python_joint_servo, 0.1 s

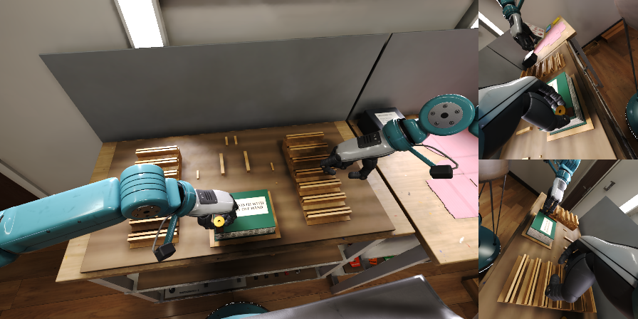R joints 101 86 -114 119 108 -44 -46, 369 -314 945, 0 0 -100, 41 91 0, 15, tips 17 26 106, 17 68 108, 6 44 75. L joints 59 31 -81 119 52 -59 9, 339 -9 887, 0 0 -100, -23 97 0, 18, tips 16 -31 125, 24 -63 126, 6 -65 126. Torso joints 334. Base. Head -12 52. Camera 132 -15 1383, 60 -13 -79, -20 -98 0
right.servo_j([1.758, 1.503, -1.989, 2.072, 1.884, -0.766, -0.812])
right.gripper.move(0.015)
right.move_thumb(0.017, 0.026, 0.106)
right.move_index(0.017, 0.068, 0.108)
right.move_middle(0.006, 0.044, 0.075)
left.servo_j([1.025, 0.534, -1.411, 2.081, 0.903, -1.035, 0.150])
left.gripper.move(0.018)
left.move_thumb(0.016, -0.031, 0.125)
left.move_index(0.024, -0.063, 0.126)
left.move_middle(0.006, -0.065, 0.126)
torso.move(0.334)
base.move(0.000, 0.000, 0.000)
head.move(-0.206, 0.907)

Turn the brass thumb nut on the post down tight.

right.servo_j([1.757, 1.503, -1.989, 2.071, 1.886, -0.766, -0.813])
right.gripper.move(0.016)
right.move_middle(0.006, 0.044, 0.074)
left.servo_j([1.123, 0.512, -1.460, 1.956, 1.248, -0.975, -0.312])
left.gripper.move(0.003)
left.move_thumb(0.015, -0.043, 0.122)
left.move_index(0.023, -0.059, 0.124)
left.move_middle(0.006, -0.059, 0.124)
head.move(-0.208, 0.906)
